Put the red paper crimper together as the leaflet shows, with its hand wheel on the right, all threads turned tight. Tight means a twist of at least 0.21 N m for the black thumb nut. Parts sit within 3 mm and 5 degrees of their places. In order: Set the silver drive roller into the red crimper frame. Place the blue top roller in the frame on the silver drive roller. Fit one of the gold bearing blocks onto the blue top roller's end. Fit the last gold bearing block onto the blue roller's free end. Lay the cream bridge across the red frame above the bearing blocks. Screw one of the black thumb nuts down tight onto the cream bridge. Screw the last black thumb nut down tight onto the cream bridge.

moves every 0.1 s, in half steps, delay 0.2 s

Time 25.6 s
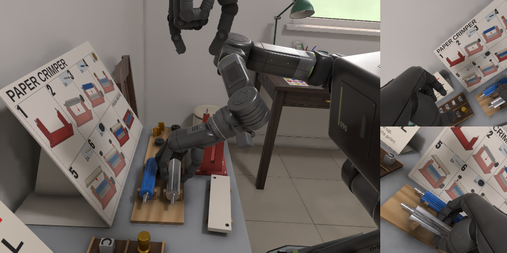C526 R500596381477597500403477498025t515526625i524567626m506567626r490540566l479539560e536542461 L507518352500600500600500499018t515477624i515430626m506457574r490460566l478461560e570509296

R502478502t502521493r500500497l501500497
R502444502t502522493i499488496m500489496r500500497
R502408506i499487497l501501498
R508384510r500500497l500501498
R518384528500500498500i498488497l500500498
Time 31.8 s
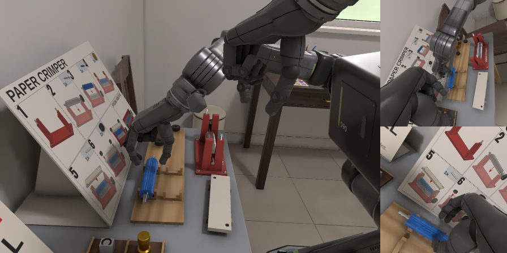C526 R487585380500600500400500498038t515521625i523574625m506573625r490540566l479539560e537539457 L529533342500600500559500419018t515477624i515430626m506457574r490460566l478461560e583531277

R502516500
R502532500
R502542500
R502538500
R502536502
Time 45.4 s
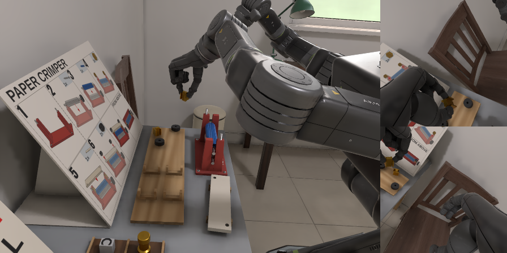C526 R528558488500600500400500500058t515510624i523583625m507583625r490540566l478539559e601544540 L504568441495599509580510441006t515469624i516440625m506455563r490458556l478458551e537535345

L534500484504542504500e500530462
L532496484504540504500e500534468
L532498486504540502500e500538472
L532498486504542504500
L532496486504542504500
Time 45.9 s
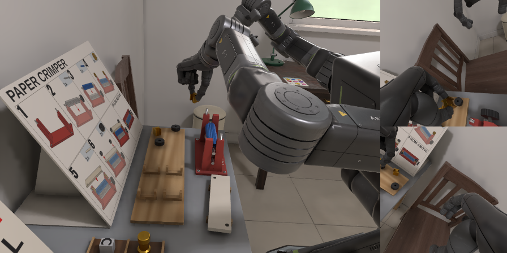C526 R528558488500600500400500500058t515510624i523583625m507583625r490540566l478539559e601544540 L511567438495599514556514418006t515469624i516440625m506455563r490458556l478458551e537540335

L532496484504542504500t503483495r500499500
L532498486504542504500
L528500488504542504500
L524502488504540504500
L522504488502538504500
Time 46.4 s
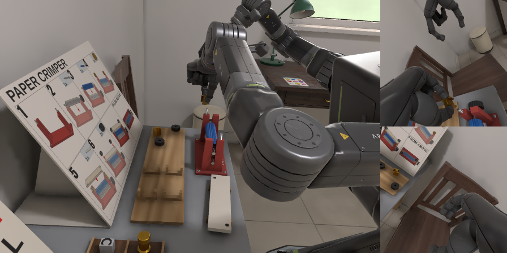C526 R528558488500600500400500500058t515510624i523583625m507583625r490540566l478539559e601544540 L518567435497598519524519405006t516469624i516440625m506455563r490457556l478458551e537547330

L522514490502530502500
L518526492
L514530494
L508518496
hold
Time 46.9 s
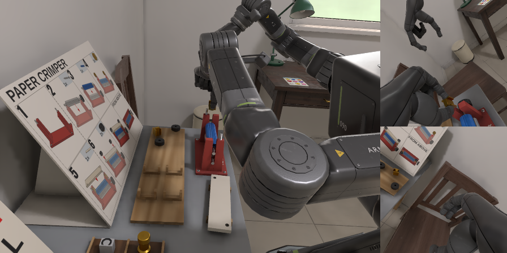C526 R528558488500600500400500500058t515510624i523583625m507583625r490540566l478539559e601544540 L523571433500598521501521402006t516469624i516440625m506455563r490457556l478458551e537554328

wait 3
L502500498500500502500
L500504498500500504500
L498508498498498504500
L500510498
L502508500
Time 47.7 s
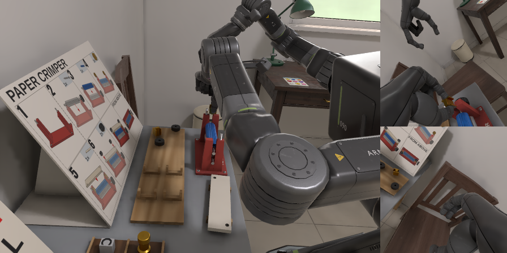C526 R528558488500600500400500500058t515510624i523583625m507583625r490540566l478539559e601544540 L523573433499598521501521402006t516469624i516440625m506455563r490457556l478458551e538556328

L502506504
L502502506496500502500
L502502508486500502500e492472524
L502502508476500500500
L500506508472500500500
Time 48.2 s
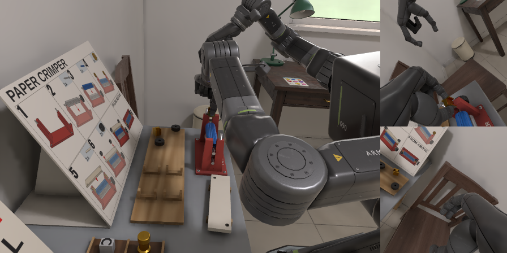C526 R528558488500600500400500500058t515510624i523583625m507583625r490540566l478539559e601544540 L523576434498598519501519402006t516469624i516440625m506455563r490457556l478458551e538556328

L502508508474500500500
L502510504484500500500
L502510500
L502510498498500500500t502483494i502515495
L502510498
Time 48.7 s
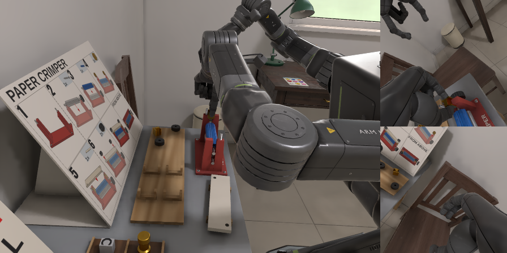C526 R528558488500600500400500500058t515510624i523583625m507583625r490540566l478539559e601544540 L523578435498600500501500400006t516469624i516440625m506455563r490457556l478458551e536548337

L502510498
L502512498
L502510498
L502508498
hold
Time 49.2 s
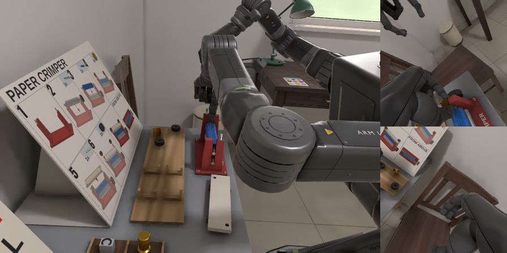C526 R528558488500600500400500500058t515510624i523583625m507583625r490540566l478539559e601544540 L523581435498600499501499400006t516468624i516440625m506455563r490457556l478458551e536550337

hold
L502498498
hold
hold
hold
hold
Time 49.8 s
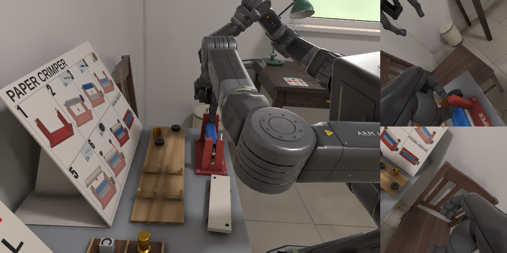C526 R528559488500600500400500500058t515510624i523583625m507583625r490540566l478539559e601544540 L523581435498600499501499400006t516468624i516440625m506455563r490457556l478458551e536550337

hold
L502496500
L502494500
hold
L502494498
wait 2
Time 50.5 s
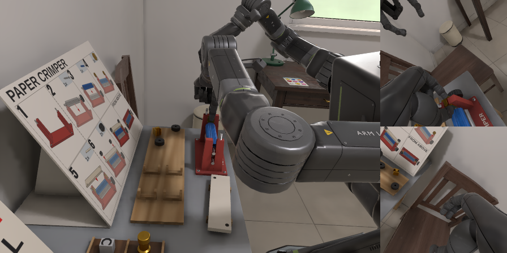C526 R528558488500600500400500500058t515510624i523583625m507583625r490540566l478539559e601544540 L523581435498600499501499400006t516468624i516440625m506455563r490457556l478458551e536550337

hold
L502498500
hold
L502502500
L502504500
L502506500
L502506498
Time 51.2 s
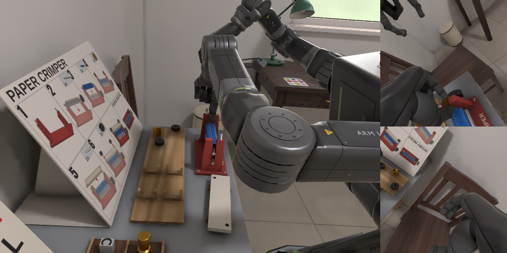C526 R528558488500600500400500500058t515510624i523583625m507583625r490540566l478539559e601544540 L523581435498600499501499400006t516469624i516440625m506455563r490457556l478458551e536550337

L502508498
hold
hold
L502498498
hold
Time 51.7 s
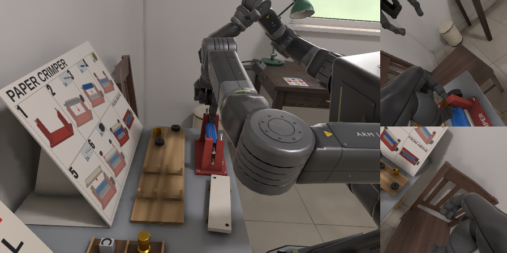C526 R528558488500600500400500500058t515510624i523583625m507583625r490540566l478539559e601544540 L523582435498600499501499400006t516469624i516440625m506455563r490457556l478458551e536551337

hold
hold
L502498498
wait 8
L502500498t500491497i501509497
L502502498t500499500i500501500
L502504498t500501500i500499500
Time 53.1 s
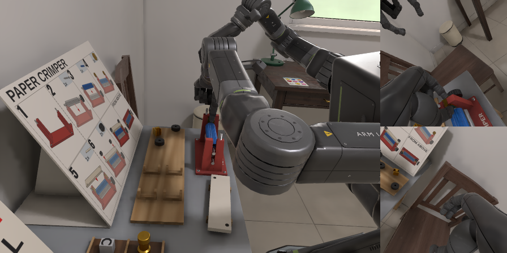C526 R528558488500600500400500500058t515510624i523583625m507583625r490540566l478539559e601544540 L523582435498600499501499400006t516469624i516440625m506455563r490457556l478458551e536550337

L500498498t500501500i500498500
L498474498t500502500i500498500
L496448498t500502500i500497500
L490446500502490500500t500506500i500492500m500500502r500502502l500501502
L484462500502478500500t499504500i499493500m500501507r500501504l500501503
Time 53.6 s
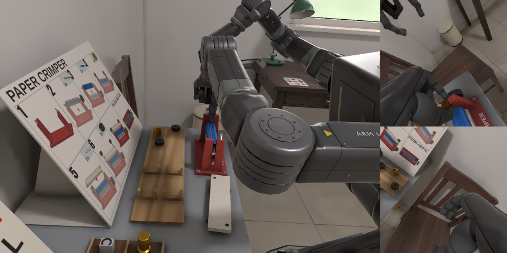C526 R528559488500600500400500500058t515510624i523583625m507583625r490540566l478539559e601544540 L522579435498600499501499400010t516472624i516438626m506455563r490457556l478458551e536550337

L482482500500468500500m500500507r500503505
L484492500500464500500m500500506r500501506l501501505
L486496500500462500500m500500502
L484498500502462500500m500500502r500499503l501501504
L480496500502462502500m500500502r500500502e502476502
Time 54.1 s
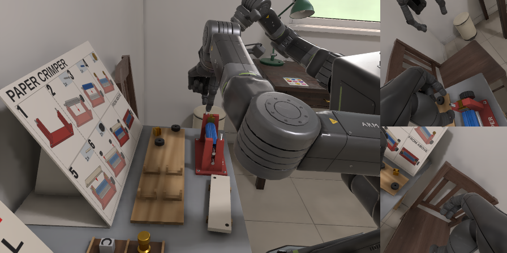C526 R528558488500600500400500500058t515510624i523583625m507583625r490540566l478539559e601544540 L518573435498600499522499403018t515476624i515430626m507456570r490460563l478460556e536544338

L478498500500462502500r500500502
L478498500500462500500m500500502l500500501
L480498500500464500500
L480498500502464500500m500500502
L478496500500462500500
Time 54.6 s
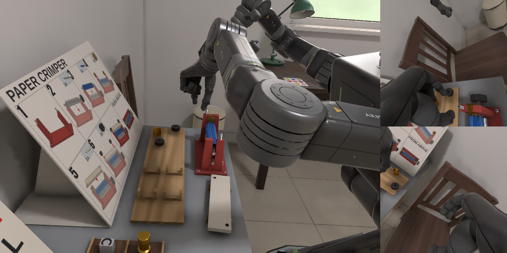C526 R528558488500600500400500500058t515510624i523583625m507583625r490540566l478539559e601545540 L513573436499600499552500415018t515476624i515430626m507456573r490460566l479461559e536540338

L478498500500462500500
L478498500500462500500
L480498502500464502500
L478496500500462502500
L478498500500462500500e502484530
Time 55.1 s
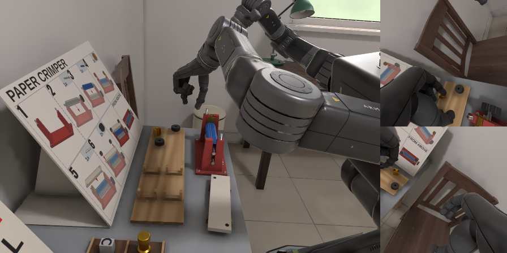C526 R528558488500600500400500500058t515510624i523583625m507583625r490540566l478539559e601545540 L507573436500600499576500435018t515476624i515430626m507456574r490460566l478461559e536537342

L478498500500462500500e504482528
L478496500502464502500
L480498500500464502500
L480498500500462500500
L478498502500462500500
